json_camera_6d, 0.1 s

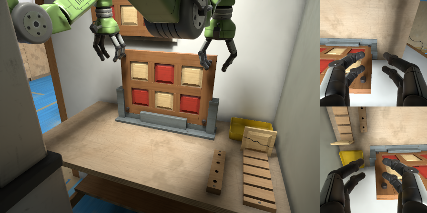R 191 -142 696, 3 86 51, -94 -15 31, 40, tips 19 -28 147, 18 28 147, -18 28 147, -18 -29 146. L -200 -203 827, 3 86 51, -94 -15 32, 40, tips 18 28 147, 18 -28 147, -18 -28 147, -18 28 147. Base. Camera 470, 1 -91 -41
{"right": {"position": [0.191, -0.142, 0.696], "rotation": [-0.346, 0.487, -0.802, -0.938, -0.153, 0.312], "gripper": 0.040, "thumb": [0.019, -0.028, 0.147], "index": [0.018, 0.028, 0.147], "middle": [-0.018, 0.028, 0.147], "ring": [-0.018, -0.029, 0.146]}, "left": {"position": [-0.200, -0.203, 0.827], "rotation": [-0.350, 0.490, -0.798, -0.936, -0.153, 0.316], "gripper": 0.040, "thumb": [0.018, 0.028, 0.147], "index": [0.018, -0.028, 0.147], "middle": [-0.018, -0.028, 0.147], "ring": [-0.018, 0.028, 0.147]}, "base": [0.000, 0.000, 0.000]}

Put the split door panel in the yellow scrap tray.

{"right": {"position": [0.196, -0.134, 0.693], "rotation": [-0.410, 0.475, -0.779, -0.911, -0.179, 0.370], "gripper": 0.031, "thumb": [0.019, -0.023, 0.147], "index": [0.018, 0.023, 0.147], "middle": [-0.018, 0.023, 0.147], "ring": [-0.018, -0.024, 0.146]}, "left": {"position": [-0.205, -0.192, 0.818], "rotation": [-0.350, 0.491, -0.798, -0.936, -0.154, 0.316], "gripper": 0.040, "thumb": [0.018, 0.028, 0.147], "index": [0.018, -0.028, 0.146], "middle": [-0.018, -0.029, 0.147], "ring": [-0.018, 0.028, 0.147]}, "base": [0.000, 0.000, 0.000]}
